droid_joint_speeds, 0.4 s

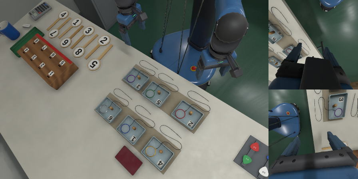R joints -36 19 97 1 -112 113, 451 65 134, 3 5 -100, 97 24 4, 94. L joints 35 -3 117 2 -110 -156, 359 404 94, 8 1 -100, -85 53 -6, 79. Torso joints 702. Camera 686 550 699, -11 -44 -89, -77 61 -20

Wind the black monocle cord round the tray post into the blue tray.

[0.00, 0.00, 0.00, 0.00, 0.00, 0.00, 0.00, -0.53, 0.06, -0.17, -0.07, 0.06, 1.14, 0.44, 0.000]
